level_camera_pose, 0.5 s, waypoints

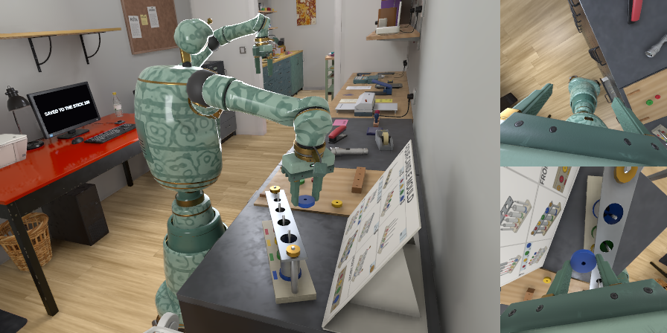R 101 392 720, -6 99 16, -94 -1 -33, 45. L 49 201 1635, 0 100 0, 44 0 -90, 110. Base. Camera 569, -3 38 92, 100 8 0
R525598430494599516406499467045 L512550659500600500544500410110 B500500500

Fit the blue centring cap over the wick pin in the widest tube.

R512597411490599514413498451035
